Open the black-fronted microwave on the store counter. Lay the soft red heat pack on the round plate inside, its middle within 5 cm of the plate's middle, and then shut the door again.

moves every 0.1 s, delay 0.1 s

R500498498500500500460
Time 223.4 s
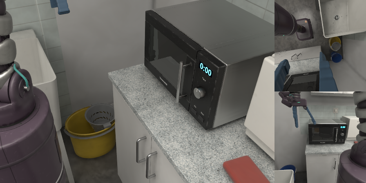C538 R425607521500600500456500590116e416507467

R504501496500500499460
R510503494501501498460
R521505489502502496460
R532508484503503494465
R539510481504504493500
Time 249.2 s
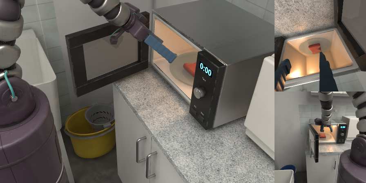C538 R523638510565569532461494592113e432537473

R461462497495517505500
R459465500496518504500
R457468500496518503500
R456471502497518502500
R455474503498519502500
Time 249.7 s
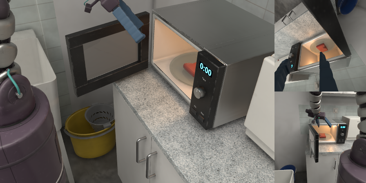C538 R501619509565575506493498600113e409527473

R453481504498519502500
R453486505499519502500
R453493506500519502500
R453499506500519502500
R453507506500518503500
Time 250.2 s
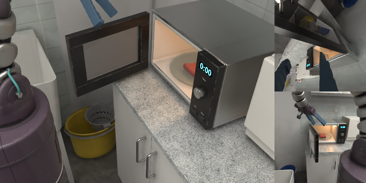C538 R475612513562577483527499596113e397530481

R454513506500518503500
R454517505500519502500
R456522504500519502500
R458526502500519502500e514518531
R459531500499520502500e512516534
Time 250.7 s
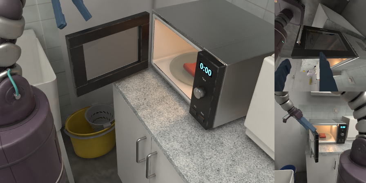C538 R450621516552577464558499582113e399539494

R462536496499519501500e505517534
R468540491499518500500e502520529
R481541482499514500500
R495539476500508501500
R505529473
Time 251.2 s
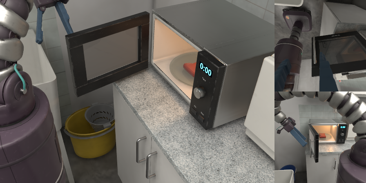C538 R436642512540576448580499561113e401550505

R509519476501501501500
R507511481
R505505487
R502501492
hold
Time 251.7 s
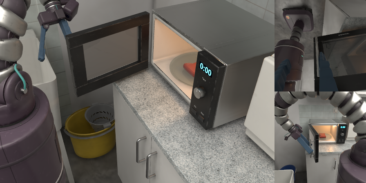C538 R439651502538576448581500559113e400550502

hold
hold
R500498498500500500460
R500498498500500500460
R500499499500500500460
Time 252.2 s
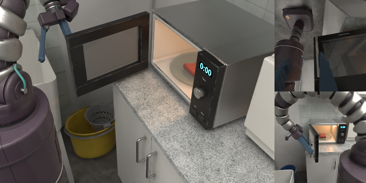C538 R439651502538576448581500559104e400550502

R499499499500500500460
R499498499501500500460
R499498499501500500460
R500498498500500500460
R500499498500500500477
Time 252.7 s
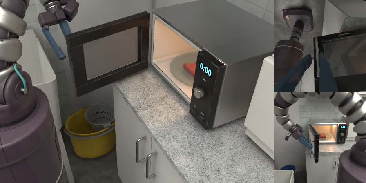C538 R439651502538577448581500559023e400550502

hold
hold
R503498499
R505498492
R508498484
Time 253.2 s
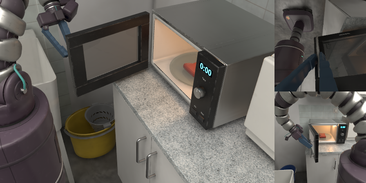C538 R439651501538577449581500559012e399549501

R515498474
R521498468500500500500
R529498462499499499500
R533497461498498499500
R536497463498497499500
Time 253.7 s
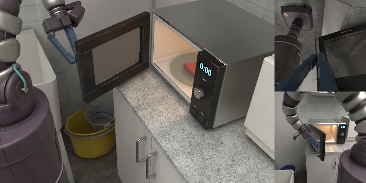C538 R451652486538579452579500562012e402544491

R539496464498496499500
R541496467498495498500
R543496469497493498500
R544496472498491498500
R546496475498490498500
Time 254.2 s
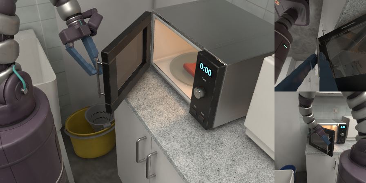C538 R471652470543579457571500570012e410542485

R548496478498489498500
R550496481498487498500
R550496485498486498500
R550496488498484498500
R549497492498483497500
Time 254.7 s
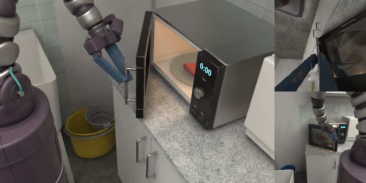C538 R498652461553579469551500586012e423542479

R547497495499483497500
R545497498499483497500
R542497500499483497500
R539497502499483496500
R536497504500483496500
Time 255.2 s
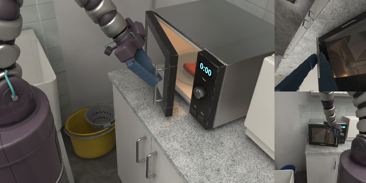C538 R524652461561578487520500598012e440543473

R532497505500484496500
R527497504500486497500
R519497503500489497500
R513497501500492497500
R509497500500494497500
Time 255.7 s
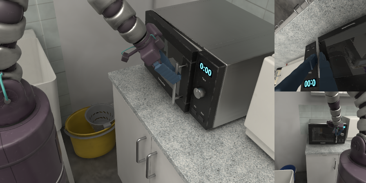C538 R541652466564577506491500600012e453547468

R507497499500496498500
R504497498
hold
R500497496
hold
